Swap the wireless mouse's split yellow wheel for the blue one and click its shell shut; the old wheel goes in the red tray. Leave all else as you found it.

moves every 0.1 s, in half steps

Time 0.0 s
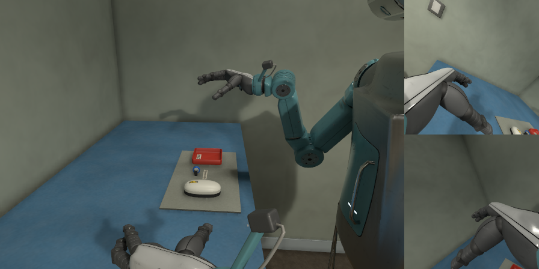C520 R505533453409531472463470588096t515488623i521606624m504606625e591589462 L487566330494527596600498507096t515512623i521394624m504394625e574595291

hold
R500494500e498500486 L500494500e503492492
R502482500e495496459 L502482500e508476479
R502466498e496484440 L502468498e511458471
R502454498e494470438 L502454498e509446469
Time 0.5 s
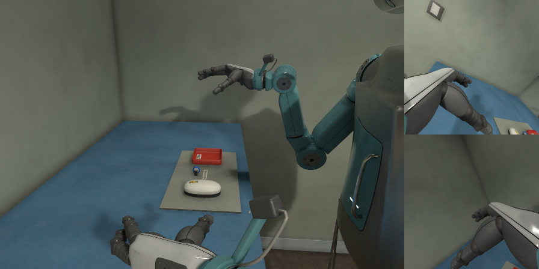C520 R505529453409531472463470588096t515488623i521606624m504606625e590588455 L488563330494527596600498507096t515512623i521394624m504394625e576590287

R502444500e488460441 L500444500e505440468
R500448500e492456452 L500448500e504444474
R498454500e496456461 L500454500e505446481
R500456500e500458464 L500456500e505448485
R500456500e502456466 L500456500e505448485
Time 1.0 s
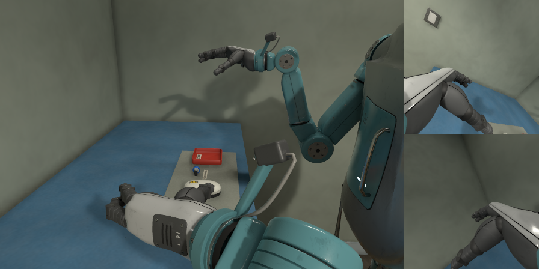C520 R505514453409531472463470588096t515488623i521606624m504606625e588576443 L488548330494527596600498507096t515512623i521394624m504394625e577575281

R500458500e502456466 L498458500e505448485
R498460502e502456464 L498460500e505448485
R498464500e505458460 L500464500e507450485
R498474500e511462459 L500474500e510452488
Re508478463 L500488500e508470487
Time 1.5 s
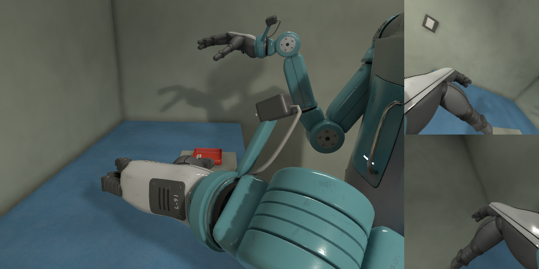C520 R505506453409531472463470588096t515488623i521606624m504606625e589564433 L488539330494527596600498507096t515512623i521394624m504394625e578562277

Le503488492
hold
L498498502
hold
hold
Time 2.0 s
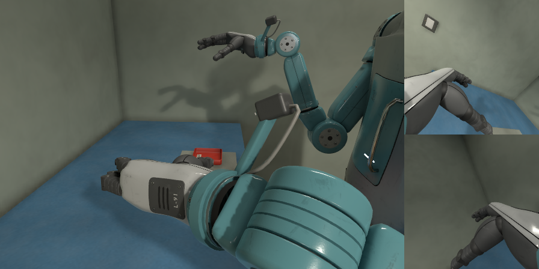C520 R505506453409531472463470588096t515488623i521606624m504606625e589564431 L487539330494527596600498507096t515512623i521394624m504394625e579560276

B504493507
B513480520
B521468533
R496504512 B525462539
B524464536
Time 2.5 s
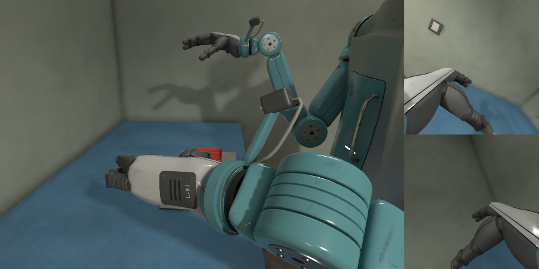C520 R492506457412531464455470584096t515488623i521606624m504606625e580564441 L487539334484528595599498517096t515512623i521394624m504394625e583560286

L501500496 B517473527
B508488513
hold
hold
hold
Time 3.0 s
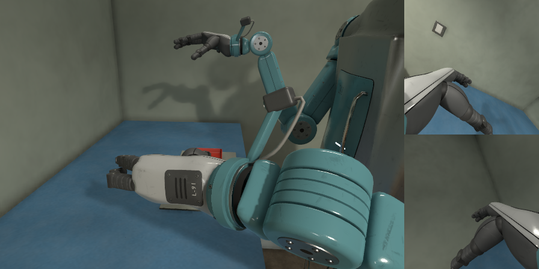C520 R488506457414531460452470582096t515488623i521606624m504606625e574564448 L487539333481527594598498520096t515512623i521394624m504394625e585560293

hold
hold
hold
hold
hold
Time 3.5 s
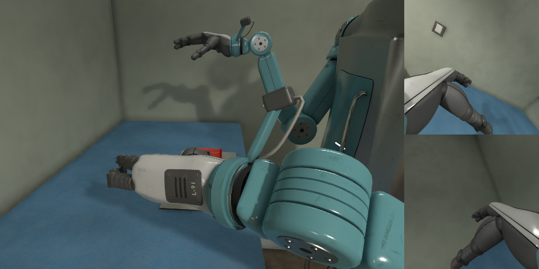C520 R487506458414531460452470582096t515488623i521606624m504606625e575564447 L487539334481527594598498520096t515512623i521394624m504394625e585560293

hold
hold
hold
Li501500500
Li502500500m501500500
Lm502500500
hold
hold
Li501500500
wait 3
Ri501500500
Ri502500500m501500500
Rm502500500
Rm502500500
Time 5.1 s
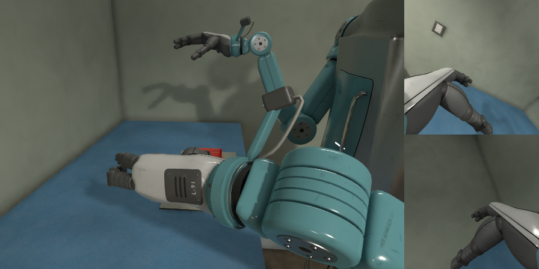C520 R487506458414531460452470582096t515488623i523605624m506606625e575564448 L487539334481527594598498520096t515512623i524395624m506394625e584560293

hold
Ri501500500
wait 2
R495508495507492497500t500504501i500492501m500495500e500502535 L502504512495506505500t500496501i500508501m500505500
R488518486516482490500t500510501i500486501m500489500e502502575 L507510532488514512500t500490501i500514501m500511500
R478536476529468485500t500511501i500486501m500488500e503492626 L512518559476526522500t500489501i500514501m500512500
R471550467540454480500t500513500i500491500m500488500e501476642 L517526580466536531500t500487500i500509500m500512500
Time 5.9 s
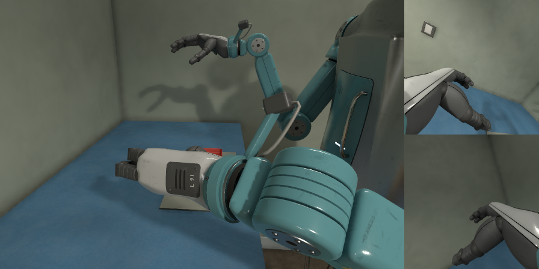C520 R485510454421541454440465572083t515497624i524593626m506597625e575563462 L489541340488535593599508510083t515503624i524407626m506403625e583560293

R470562462548444478500t500505500m500495500e497466625 L519532592462544536500t500495500m500505500
R471564457550440480500t500505500i500498500m500495500e488456597 L522532599459546538500t500495500i500502500m500505500
R473566455549438484500t500504500i500498500m500498500 L524534601459546538500t500495500i500502500
R475568455549436486500t500513500i500495500m500494500 L524534601459546540500t500487500i500506500m500506500
R481570456548434490500t500503500i500499500m500499500 L524532601459546540500t500497500i500501500m500501500
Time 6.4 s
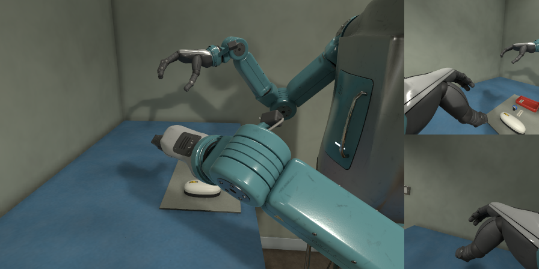C520 R479529443458575448410458512066t515507624i524587626m506589625e571552487 L495551366506566575586535462065t515493624i524413626m506412625e573560296

R485570457546432491500t500499500i500501500m500499500 L526532602459546540500t500502500i500499500
R493572456544430493500t500495500 L527534604459546538500
R499572455539428494500e455464490 L527534604459546538500e435496550
R512572455537426496500e455472476 L527534604459546538500e435496560
R522572455535426498500 L527534604459546540500e436492566
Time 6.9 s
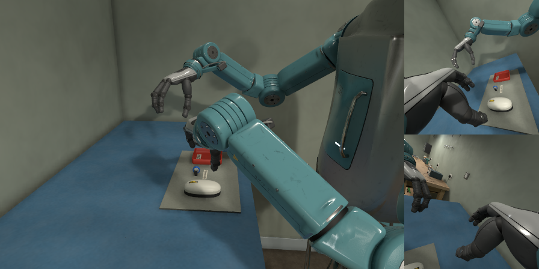C520 R480549432492594466423472442067t515506624i524588626m506588625e561541488 L502562392503591542546536419067t515494624i524412626m506412625e556558307

R533572459535426500500 L530534602459546540500e439488573
R543574461533424499500 L531536603461546538500
R551574462528426501500 L529540596464542534500
R555576465524432500500 L527546584466538531500
R545580473518446499500 L519558558476526522500
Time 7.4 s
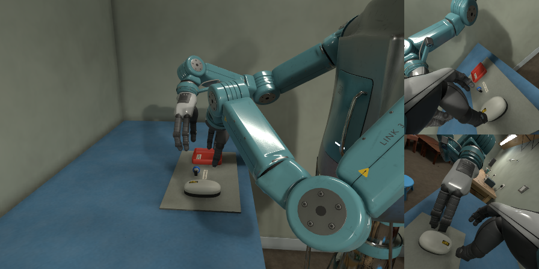C520 R490567424506599491472493404067t515506624i524588626m506588625e553538480 L508571414484598513504514401067t515494624i524412626m506412625e542555327

R532584481512464500500 L510568534487514514500
R516588490 L504576513497506506500
R505584497502496500500 L502574502
R500564500 L502558500
R500540500 L500536500
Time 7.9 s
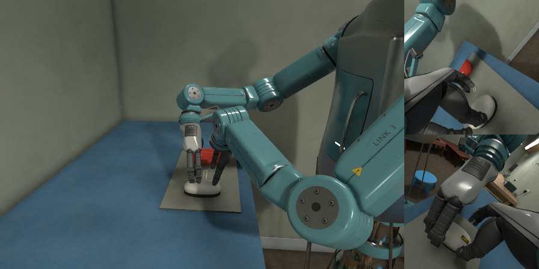C520 R496590421507600500494500400067t515506624i524588626m506588625e555543475 L509590420476597507493505400067t515494624i524412626m506412625e546558330

R500520500 L500518500
hold
hold
hold
hold
R500510500 L492504499
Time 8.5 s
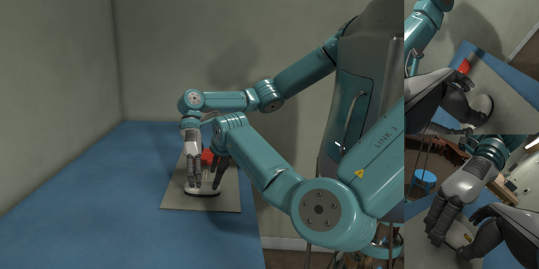C520 R496592421507600500493500400067t515506624i524588626m506588625e555544474 L510593420476597507493506400067t515494624i524412626m506412625e547558330

R502522500 L484512499
R502534500 L478520500
R502538500 L475526502
R500536498 L482528501
R500530498 L490524500
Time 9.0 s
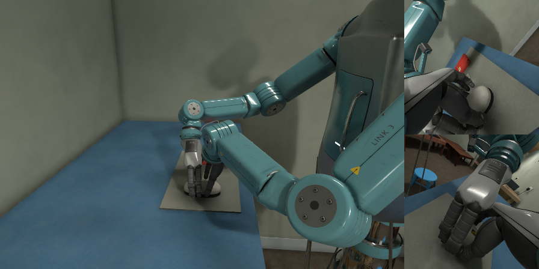C520 R496601421507600500493500400067t515506624i524588626m506588625e556546472 L504599420476597507493505400067t515494624i524412626m506412625e546558331

R500520500 L496518501
R500512500 L498512500
L500506500
Rm500501501
hold
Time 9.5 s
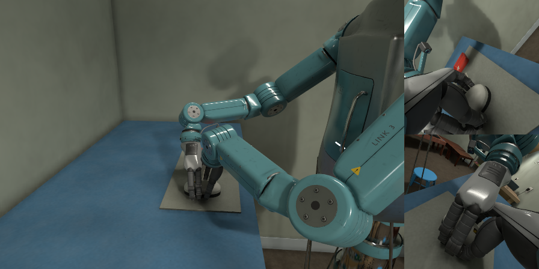C520 R496602421506600499493499400067t515506624i524588626m507587625e556547471 L504601420476597507493506400067t515494624i524412626m506412625e546558331

Rm500502501
R502508502
hold
Rm500503502
Rt499499500
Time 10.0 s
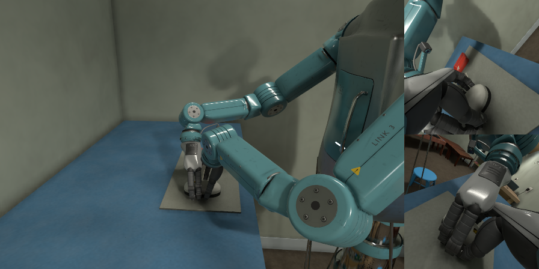C520 R496602421506600499493499400067t515506624i524588626m507587625e556547471 L504601420476597507493506400067t515494624i524412626m506412625e546558331

hold
Rm499503501
Rm499504501
hold
Rt500501500m499501501 Lt500499500m501501500
R502506500502502498500t500504500i500496500m500496500 L500500500498502500500t500495500i500504500m501505500
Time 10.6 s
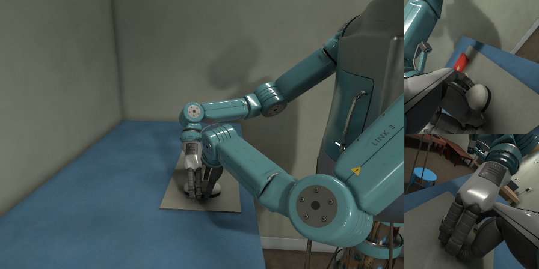C520 R496602421506600498493499400067t515505624i524588626m506587625e557547471 L504601420476597507493506400067t515494624i524412626m506412625e546558331

R502502500m500495500 L500498498
R502500502t500504500i500496500m500495500 Lt500495500i500504500m500505500
Rt500504500i500496500m500495500 L500498500t500496500i500504500m500505500
R502500502t500504500i500496500m500495500 Lt500496500i500504500m500505500
Rt500504500i500495500m500495500 Lt500496500i500505500m499500500
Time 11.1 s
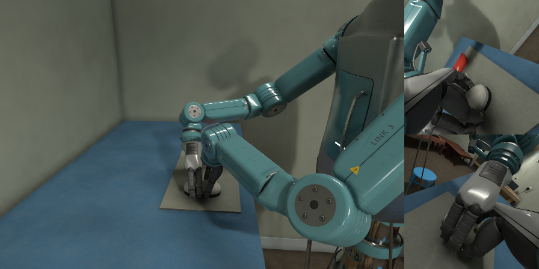C520 R497602421507600499493500400056t515511625i524582626m506582625e557547472 L504600420476597506492505400055t515488624i524418626m507418625e546558331

Rt500504500i500495500m500495500 Lt500501500i500505500
Rt500499500i500500499m500495500 Li500505500
Ri500501500m500498500 Lt500488499i499506499m500507499
Rt501513499i499494500m500495499 Lt502468493i499514497m500516496
Rt502532494i499484498m500486496 Lt504453485i498521495m500523493
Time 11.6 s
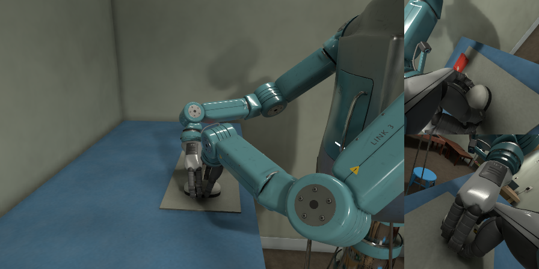C520 R497602421507600499493500400054t515512625i524581625m506579625e557547472 L504600420476597506492505400051t515486624i524422625m506420625e546558331

Rt504547485i498476495m499478492 Lt504453484i498523495m500523493
R500502500t504546484i498475494m499477492 L500498500498500500500t504452482i497525494m499525492
R500504498t505547483i498474494m499475492 L500494500492500501500
R500506498 L500492502490500500500
R500510500i498474494 L500490502492500501500
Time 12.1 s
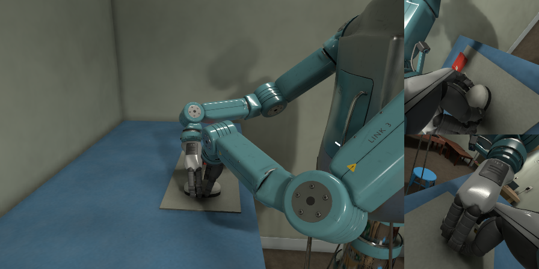C520 R497602421507600499492500400049t515514625i524579625m507578625e557547471 L504600420476597502492500400049t515485624i523422625m506420625e545557333

R502514500 L500490502492500501500
R502516500 L500490502492500501500
R502518500 L500494502494500499500
R502522500 L498496500496500499500
L498498500
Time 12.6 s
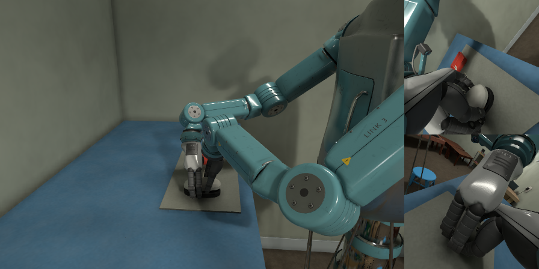C520 R496602421506600499492499400049t515514624i524578625m507577624e557547471 L504597420476597497492495400049t515485624i523422625m505420625e543556335

L498500500498500500500
hold
hold
hold
hold
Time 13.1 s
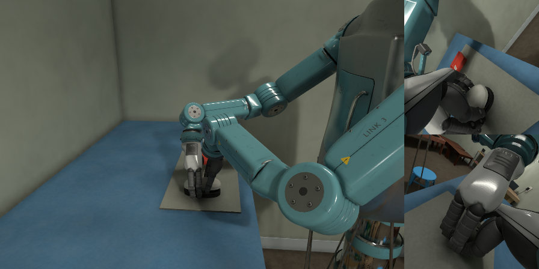C520 R496602420506600499493500400049t515513624i524578625m507577624e557547471 L504597420476597496492494400049t515485624i523422625m505420625e543555335

hold
L496502501
hold
hold
R502516502t504544486i498478495m499480494 L498494500506500499500
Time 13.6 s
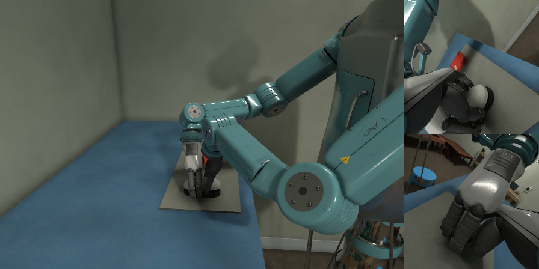C520 R496602420506600499493500400049t515513624i524578625m507577624e557547471 L504597420476597496492494400049t515485624i523422625m505420625e543555335

R502510502t501521497i499490499m499490498 L498488498514500500500t503459486i499522495m500521494
R502504502t500499500i500500501m500499500 L501478496516500501500t502466491i499518497m500518496
R502498502t500499500i500501500m500501500 L509470495514500500500t501473494i499514498m501514497
Rt500499500i500501500m500502500 L533474495t501476495i499512498m500513497
R502498500t500499500i500502500m500502500 L558482495504500503500t501479496i499511499m500512498
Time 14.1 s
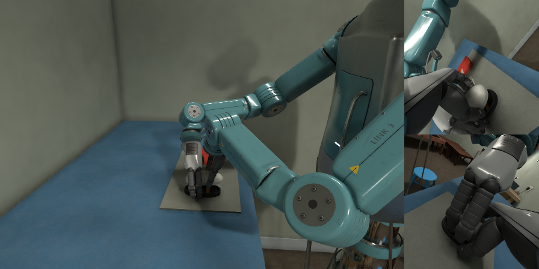C520 R497602421507600500493500400054t515510625i524580626m507579625e557547472 L507592420476597507492505400050t515485624i524421625m506420625e545557330

R502496498t500497500i500504500m500503500 L574488492501500508500t501481497i499510499m500511498
R500492500t500492499i500510499m500509500 L576494482500500512500t501482497m500510498
R498482500t500491499i500512499m500512500 L554500456501500518500t501483497i499509499
R496470499t500494500i500507500m500509501 L526502429502500527500t501483498m500509499
R490458500t500498500i500502500m500504500 L507504412503500533500t501484498i499508499
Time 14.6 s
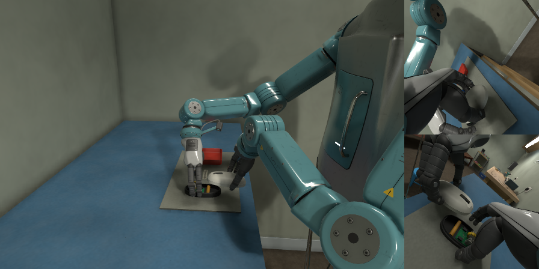C520 R496598421507600499493500400074t515502624i524592625m507590625e557546473 L521590411462592508492505400050t515486624i524422625m506420625e556562317

R486450502 L495504410502500535500
R486454502t500501500 L477508421502500537500t501484498m500508498
R492466501 L462512439502500537500
R494482499 L461514457501500531500t501485498
L468512470500500522500i500507499
